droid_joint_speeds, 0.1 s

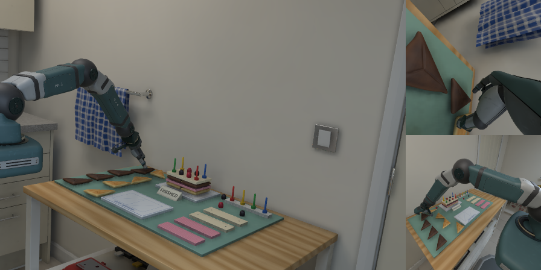R joints -17 70 66 -4 -47, 786 214 56, 44 -33 -84, 59 80 0, 44, tips 15 6 125, 15 87 125, 6 44 74. Torso joints 721. Base. Camera -445 -1171 572, 75 64 -19, 66 -74 10

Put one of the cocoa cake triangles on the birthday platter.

[-0.01, 0.06, -0.05, -0.06, -0.05, 0.52, 0.000, 0.000, 0.000, 0.000, 0.000, 0.000, 0.000, 0.000, 0.000, 0.000, 0.000, 0.000, 0.00]
